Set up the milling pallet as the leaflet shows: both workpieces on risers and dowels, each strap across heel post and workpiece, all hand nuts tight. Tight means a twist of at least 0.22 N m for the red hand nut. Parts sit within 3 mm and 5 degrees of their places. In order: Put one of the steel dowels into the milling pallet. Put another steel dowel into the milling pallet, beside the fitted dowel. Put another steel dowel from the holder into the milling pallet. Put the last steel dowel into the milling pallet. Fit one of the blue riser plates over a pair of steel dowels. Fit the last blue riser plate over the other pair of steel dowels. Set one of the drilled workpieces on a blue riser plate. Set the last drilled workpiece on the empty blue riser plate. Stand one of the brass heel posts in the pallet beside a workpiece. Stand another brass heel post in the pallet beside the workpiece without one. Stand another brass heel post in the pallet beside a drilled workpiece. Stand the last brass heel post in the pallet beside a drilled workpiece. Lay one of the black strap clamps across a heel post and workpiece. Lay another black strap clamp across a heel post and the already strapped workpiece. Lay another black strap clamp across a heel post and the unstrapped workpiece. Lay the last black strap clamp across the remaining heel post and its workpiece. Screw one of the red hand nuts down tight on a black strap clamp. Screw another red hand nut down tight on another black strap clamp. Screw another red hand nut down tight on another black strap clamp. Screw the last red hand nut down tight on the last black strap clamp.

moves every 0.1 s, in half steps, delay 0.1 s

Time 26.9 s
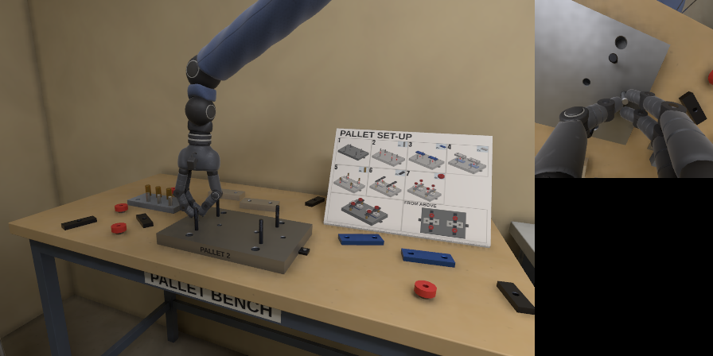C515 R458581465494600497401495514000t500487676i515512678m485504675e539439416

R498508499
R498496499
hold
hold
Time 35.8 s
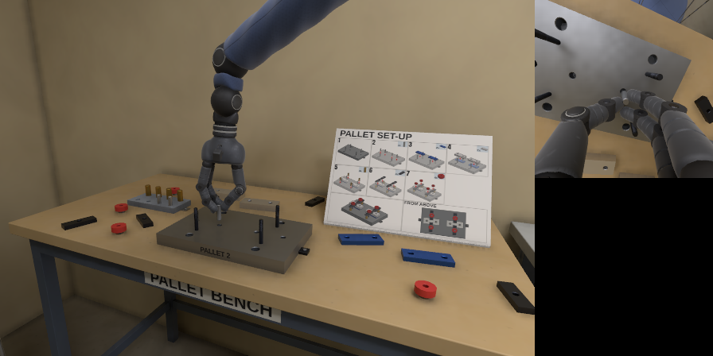C515 R474574457493600497402493516000t500489676i515513679m485504675e551435398

R498498499
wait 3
R497498498
R498504499
R498508499
R499510497
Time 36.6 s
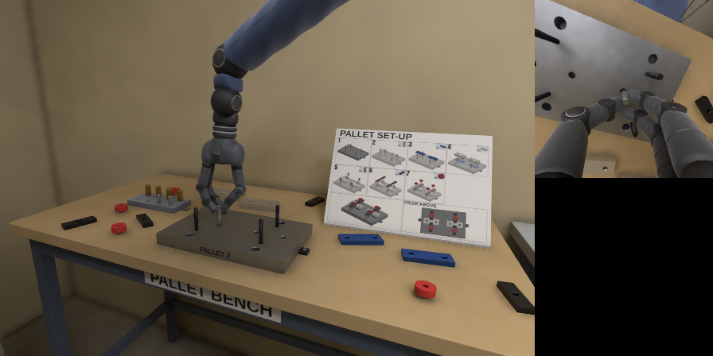C515 R474575457493600497402493516000t500489676i515513679m485504675e551436398

R498508496
R497508498
R497508498e497500505
R497508498e498504503
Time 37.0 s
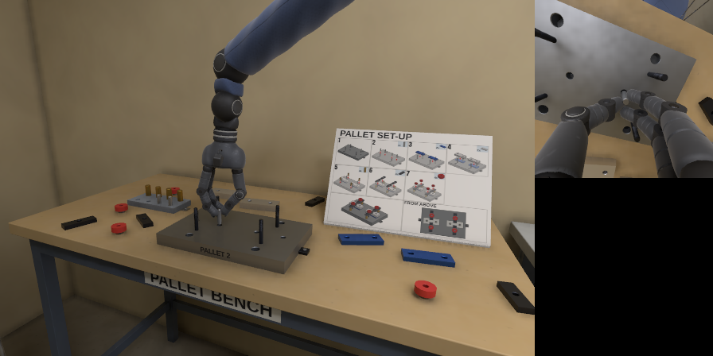C515 R474578457493600497402493516000t500489676i515513679m485504675e551437399

R498508499e499504502
R499508497e500506500
R498508499e500510500
R497510498
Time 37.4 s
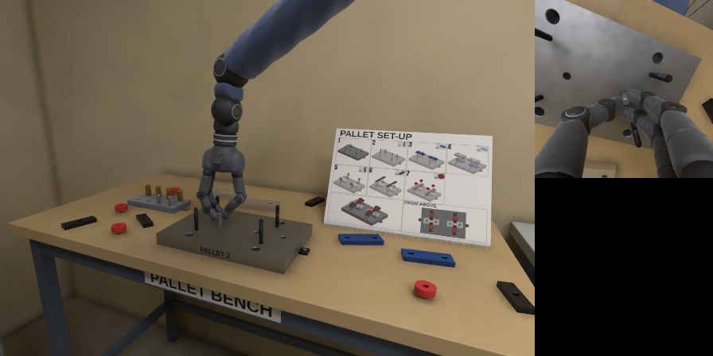C515 R475581457493600497402493516000t500488676i515513679m485504675e550437400

R497508498
R498508499
R498504499
R497496498
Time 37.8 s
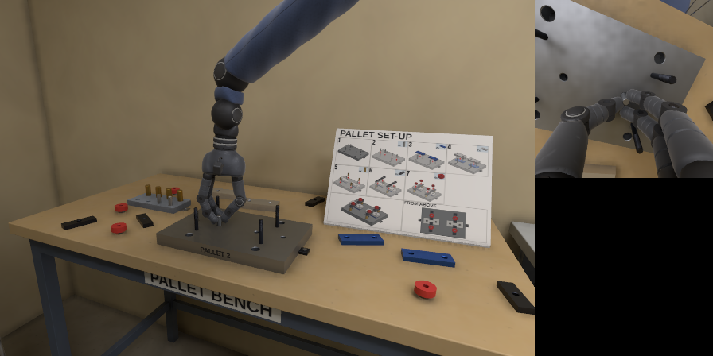C515 R475582457493600497402493516000t500489676i515513679m485504675e550438400

hold
hold
R498496499
hold
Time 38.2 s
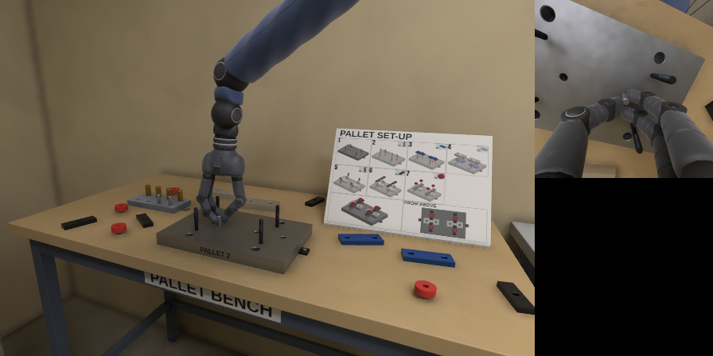C515 R474582457493600497402493516000t500488676i515513679m485504675e550438400

hold
R498498499t500504498i500493497
R498500499t500501500i500499500
R498498499t500499500i500501500m500501500
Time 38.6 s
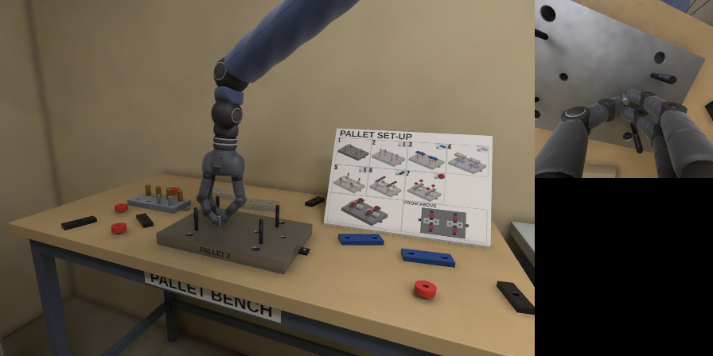C515 R475582457493600497402493516000t500488676i515514679m485504675e550439400

R498494499t500497500i500503500m500503500
R498486499t500496500i500504500m500505501
R497472498t500494500i500506500m500509501
R494450501t500492500i500507499m500512502
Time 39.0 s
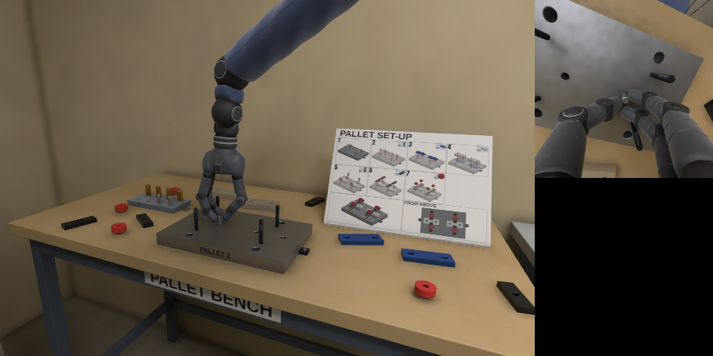C515 R475579457493600497402493516007t500484676i515518679m485509676e551437399

R486434507501498498500i500504499m500511502
R464432529t500496500m500508501e481464528
R440442551499496497500m500505501
R423460569499494497500
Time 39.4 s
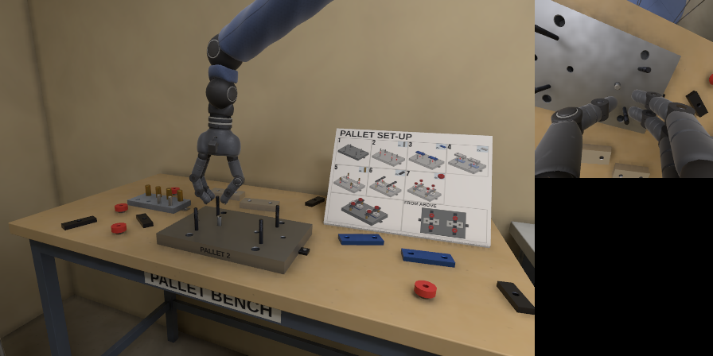C515 R468567463493600498401494514021t500477676i515522678m485520677e547431405

R416478576501494496500
R414492575501496496500e428496591
R412498574502496497500e423500588
R414504572502494497500e421504582
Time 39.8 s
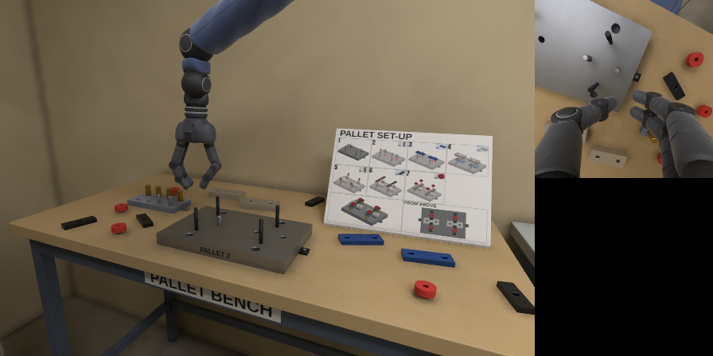C515 R451564480496600498401496511022t500477677i515522678m485521678e531429424

R415506573e416510579
R414506575501496498500e414508575
R415508573504494498500
R419510568504494498500
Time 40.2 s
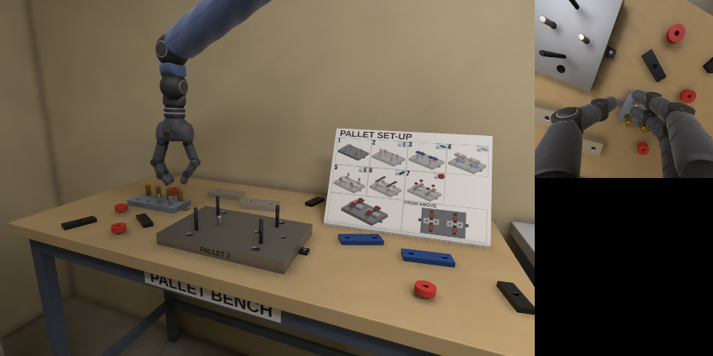C515 R431567498498600498400498506022t500477677i515522678m485521678e512430441

R427514562504494498500
R442518551504496498500
R458522534504496498500
R476522518e469516518
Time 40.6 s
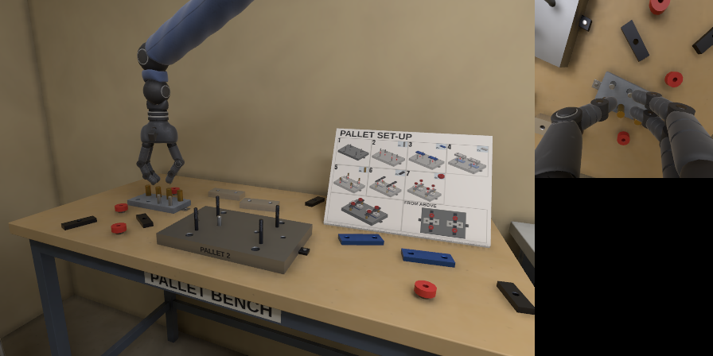C515 R421571508500600499400500503022t500477677i515522678m485521678e498434450

R488518507
R494508501
hold
hold
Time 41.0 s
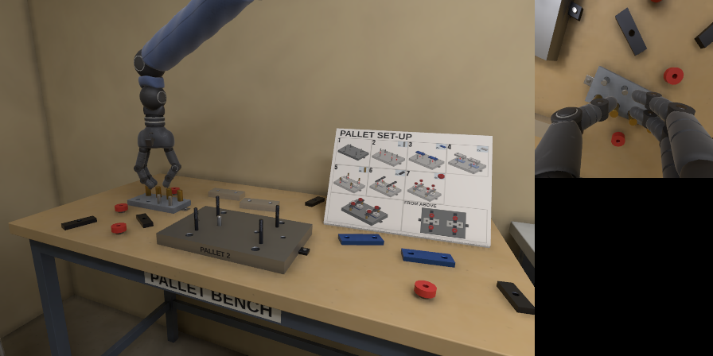C515 R419574509500600500400500503022t500477677i515522678m485521678e495436452

hold
hold
R499498497
hold
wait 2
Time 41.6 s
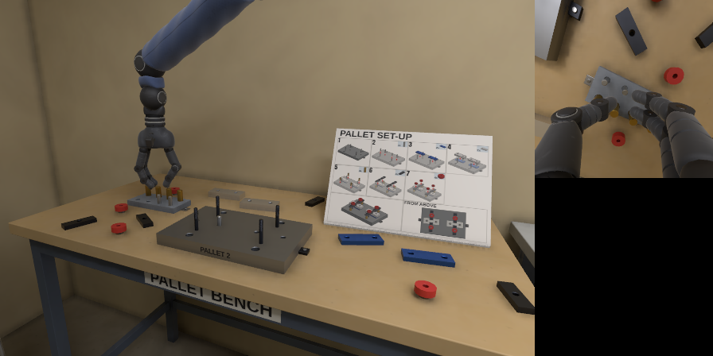C515 R420574509500600500400500503022t500477677i515522678m485521678e496436451

R498512496
R498530496
R498540496
R498540499t500504500i500496500m500496500
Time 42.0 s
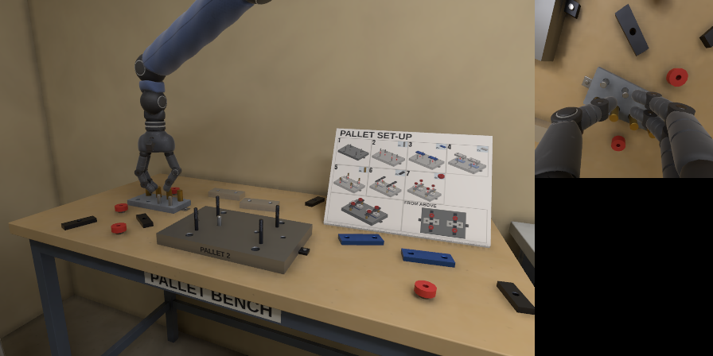C515 R420580508500600500400500503022t500477677i515522678m485521678e495439452

R497528498t500505500i500495500m500495500
R497514498t500505500i500495500
Rt500505500i500495500m500495500
Rt500504500i500495500m500495500
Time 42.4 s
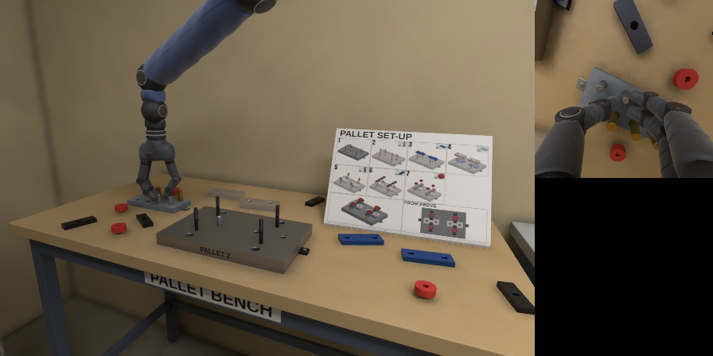C515 R420584508500600500400500503011t500483676i515517678m485516678e494443452

Rt500505500i500495500m500495500
Rt500505500i500495500m500495500
R498498499t500499500i500499500m500495500
Rt500499500i500500499m500495500
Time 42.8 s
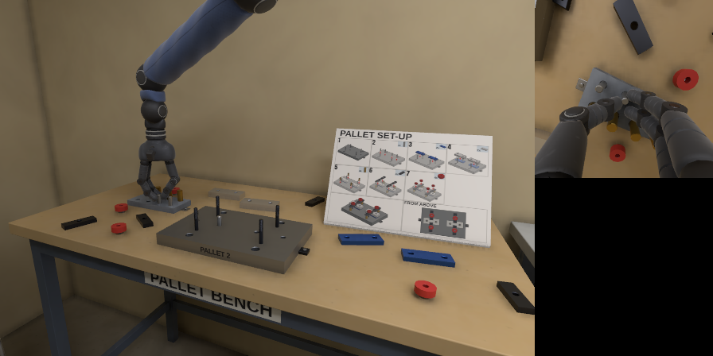C515 R420584508500600500400500503004t500486677i515514679m485510678e494443452

Rt500503498i500496498m500499499
Rt500508497i500494498m500498498
Rt500510497i500493498m500497498
R498494499i500492498
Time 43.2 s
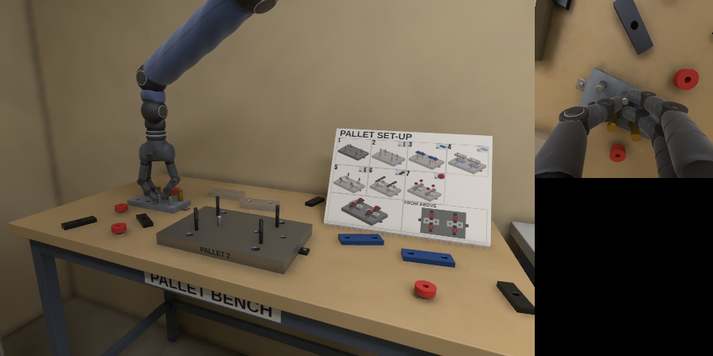C515 R420584508500600500400500503000t500488676i515514678m485507676e494443452

R498484499i500491497
R499470497t500506497e502482501
R504450493i500490496
R512432486i500489496m500499499
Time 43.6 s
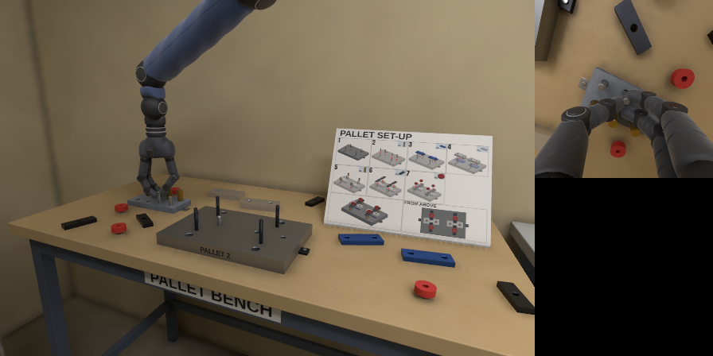C515 R421577508500600500400500503000t500489676i515515679m485505676e496439451

R532426471t500506498
R553430456499500502500e563456460
R570444446e578464448
R576456440496502502500e582474442
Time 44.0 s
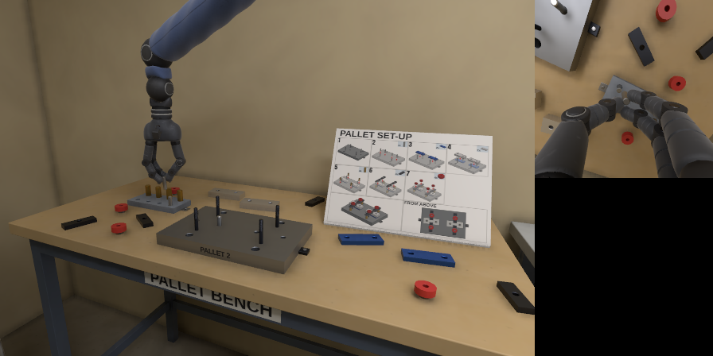C515 R430565500499600501400499503000t500489676i515514679m485505675e509429443

R579470435e584482435
R580478433e580488433
R580484433497500501500e582494427
R581486436498502503500e577494424
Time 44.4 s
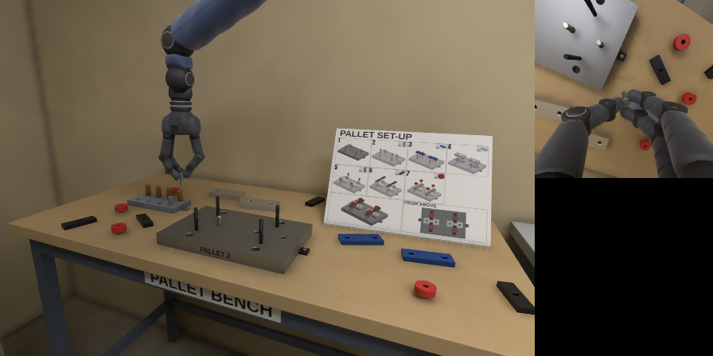C515 R448560486497600500400497504000t500489676i515514679m485505675e527425428

R581494432
R583494433
R583494433497500501500
R580496433e565504413
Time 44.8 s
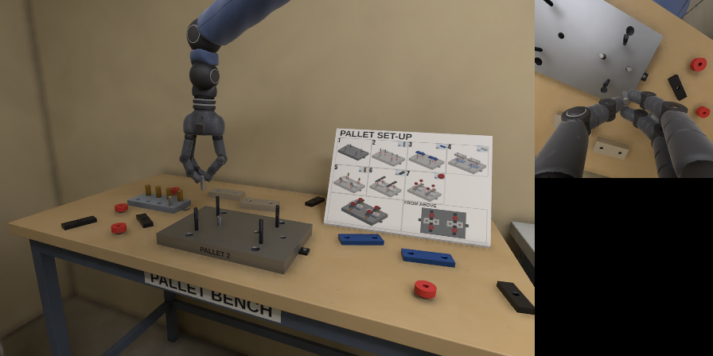C515 R466559472496600499400496505000t500489676i515514679m485505675e543426410

R580500433496502502500e559504412
R580504433e556508408
R582510434499502502500e555516402
R579516435e548520407
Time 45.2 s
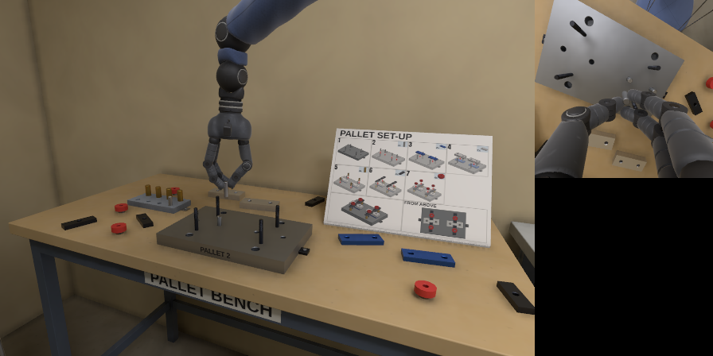C515 R483560458494600498400494506000t500489676i515514679m485505675e555427390

R574528439497500501500
R563538448497500501500e534550424
R544544462e525548444
R527546474e512534472
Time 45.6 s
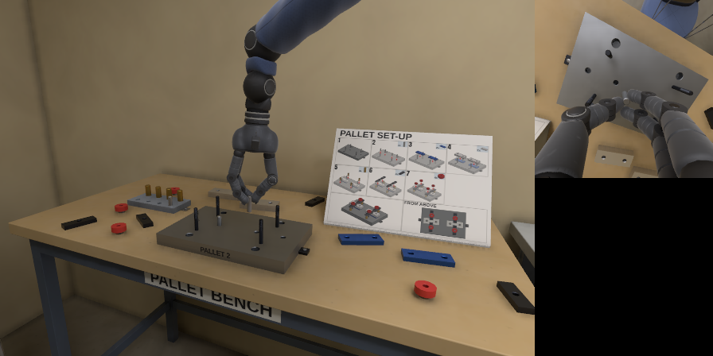C515 R498569446493600496400493506000t500489676i515514679m485505675e562435374

R509534489e506514492
R501524496e504512498
R498508499e500506500
Re502504497
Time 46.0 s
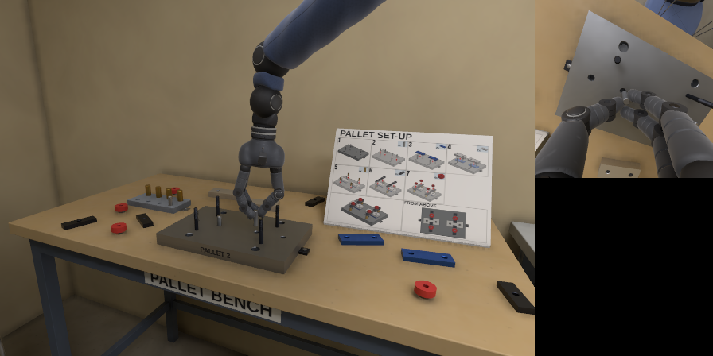C515 R499574446493600496400493506000t500489676i515514679m485505675e562437374

hold
hold
hold
hold
R496498499
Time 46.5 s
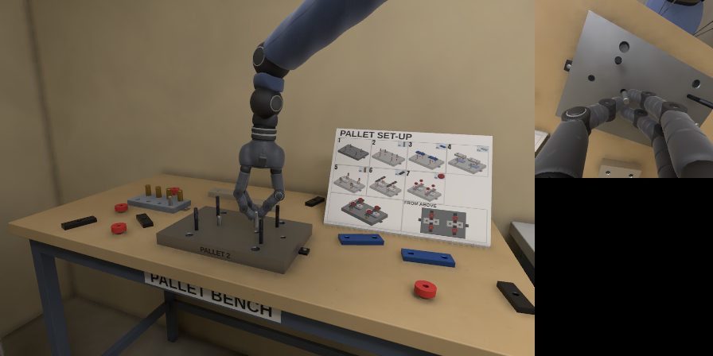C515 R499574446493600496400493506000t500489676i515514679m485505675e563437374

hold
R496496499
Ri500488495m500499500
hold
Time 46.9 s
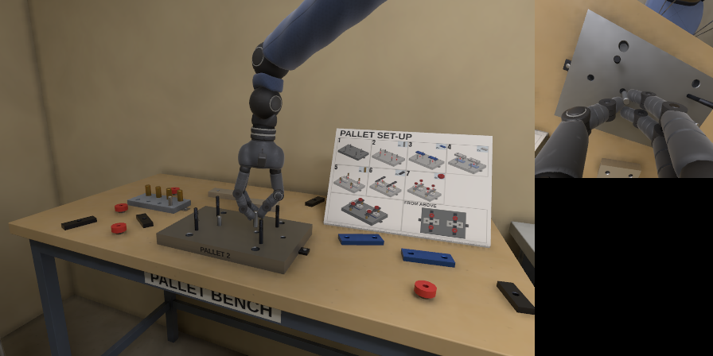C515 R498574446493600496400493506000t500489676i515514679m485505675e562437374

hold
R498500499
R501504498
R501508498
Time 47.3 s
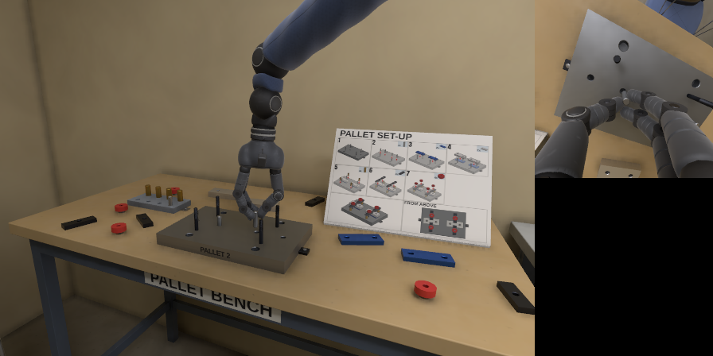C515 R499575446493600496400493506000t500489676i515514679m485505676e562438374

R501508496
R499508497
R499508497
R498508499
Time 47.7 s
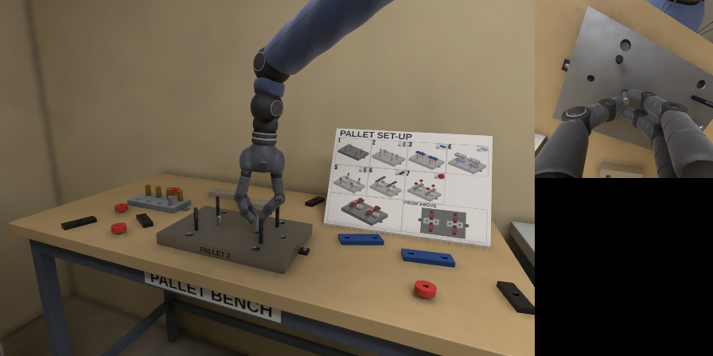C515 R499578446493600496400494506000t500489676i515514679m485505676e562439375

R498508499502500501500
R497508498
R497508498
R498508499
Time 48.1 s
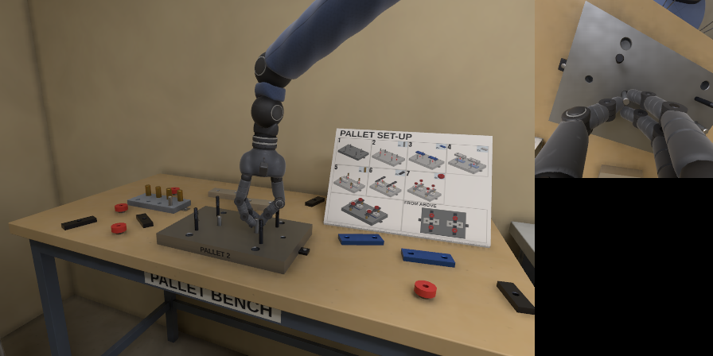C515 R499580446493600497400493506000t500489676i515514679m485505676e562440375

R498508499
R497508498
R497508498
R498506499
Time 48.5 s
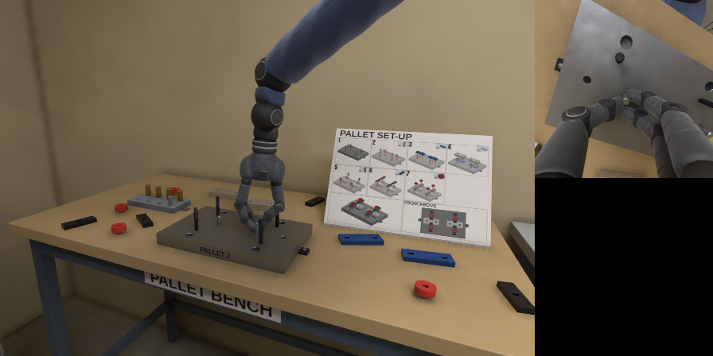C515 R499582446493600497400493506000t500489676i515514678m485505676e562441375

R498496499
hold
hold
hold
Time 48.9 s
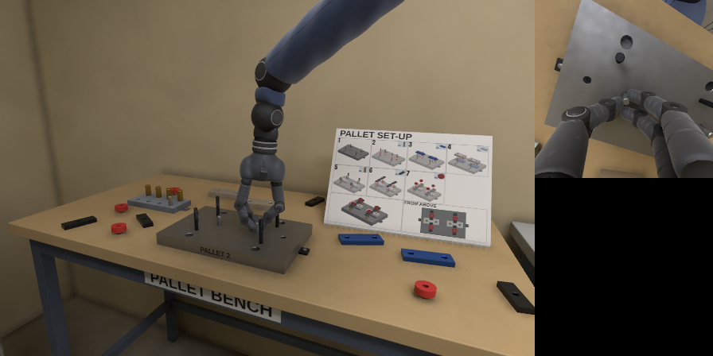C515 R499582446493600497400493506000t500489676i515514678m485504676e562441375

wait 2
Rt500504498i500493497
R498498499t500501500i500498500
Rt500499500i500501500m500501500
R498494499t500497500i500502500m500503500
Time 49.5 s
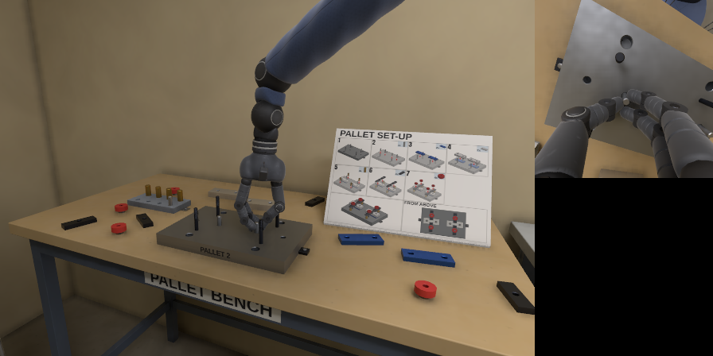C515 R499582446493600497400493506000t500488677i515515679m485504676e562441375

R497486498t500496499i500503499m500505500
R497472498t500494500i500505500m500508501
R494450501t500491500i500508499m500512501
R488436507498502499500i500504500m500511502
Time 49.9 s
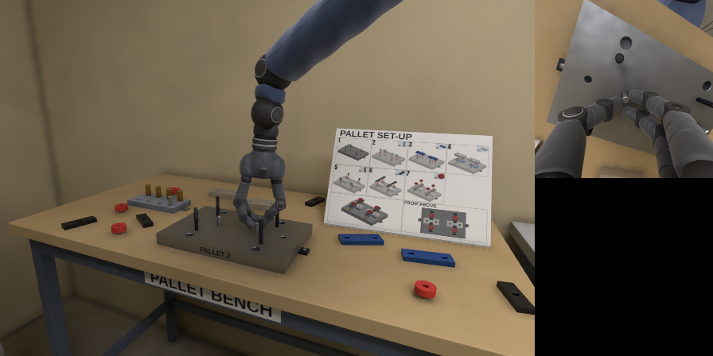C515 R499578446493600497400493506009t500483676i515519678m485510676e563439373

R466434523m500508502
R442442543499502497500m500505501e478476558
R426458557499502497500e467474582
R419472564499502497500
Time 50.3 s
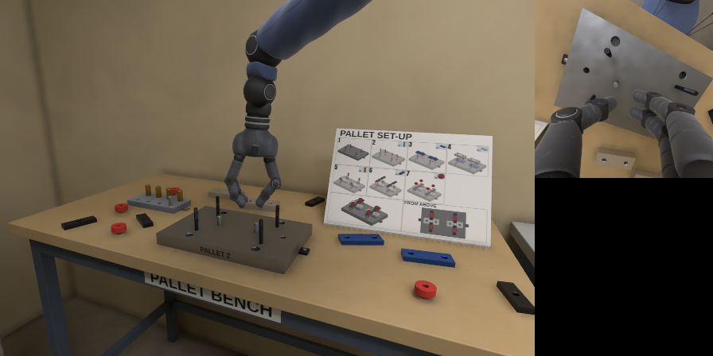C515 R491566453493600497400494508021t500477676i515522678m485520678e559434384

R419484564499502497500
R419490564502504497500
R419494561e447498587
R419496561501502498500
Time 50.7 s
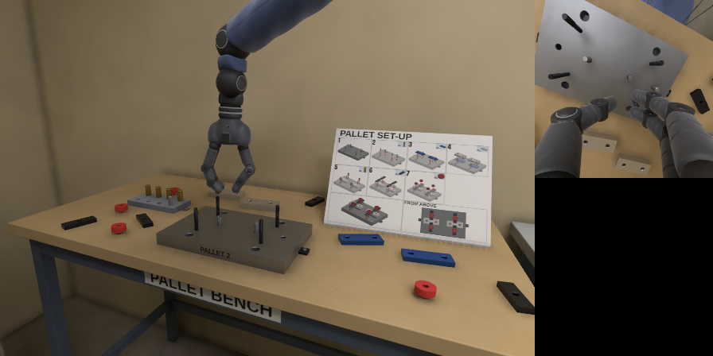C515 R474563467496600497401496510022t500477676i515522678m485521678e548433404

R416496565501502498500
R416498565501504498500
R417498563e435502577
R417500563504502498500
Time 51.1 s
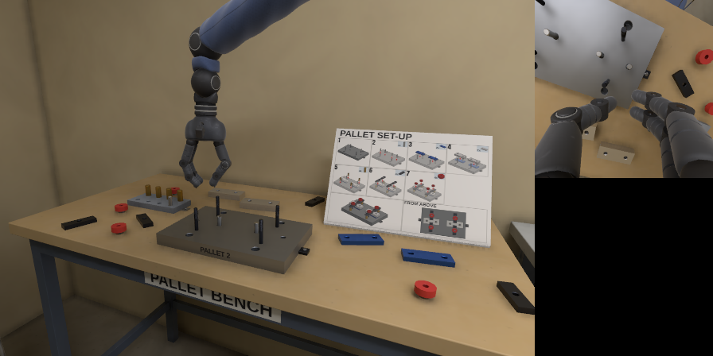C515 R457563481497600497401497512022t500477676i515522678m485521678e533433422

R419500564504502498500
R419504561502504497500
R421510561e422512566
R426520557501502498500
